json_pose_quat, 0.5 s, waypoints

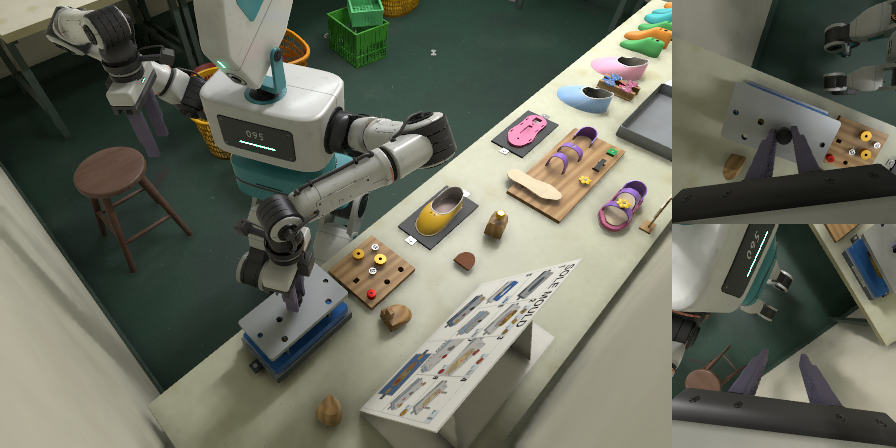R 300 -150 309, 0 0 -100, 94 35 0, 57. L 465 246 136, 0 0 -100, -99 -10 0, 27. Base. Camera 859 528 954, -57 -26 -77, -38 93 -4
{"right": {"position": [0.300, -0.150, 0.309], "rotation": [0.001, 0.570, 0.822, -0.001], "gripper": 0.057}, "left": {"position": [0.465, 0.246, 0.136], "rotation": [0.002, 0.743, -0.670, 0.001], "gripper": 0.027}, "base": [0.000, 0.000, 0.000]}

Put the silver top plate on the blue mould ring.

{"right": {"position": [0.300, -0.151, 0.309]}, "left": {"position": [0.465, 0.244, 0.126], "rotation": [0.001, 0.743, -0.670, 0.002], "gripper": 0.000}, "base": [0.000, 0.000, -0.001]}
